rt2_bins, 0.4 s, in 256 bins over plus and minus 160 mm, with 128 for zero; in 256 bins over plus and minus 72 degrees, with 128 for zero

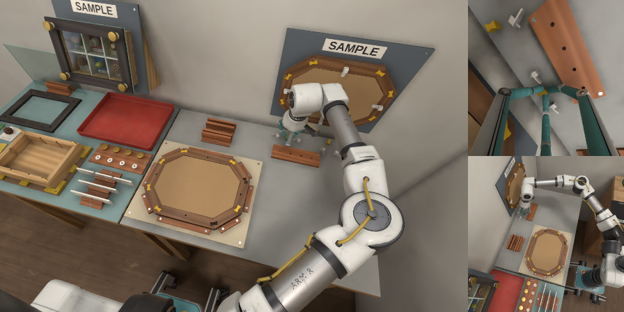R 783 -309 862, 28 0 -96, -48 86 -14, 6, tips 0 -11 199, 6 4 199, -8 4 200. Base. Camera 186 -238 1583, 53 13 -84, 25 -97 1

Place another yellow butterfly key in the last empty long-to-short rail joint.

0 111 149 148 128 128 128 255 128 130 127 127 128 127 130 128 127 128 128 128
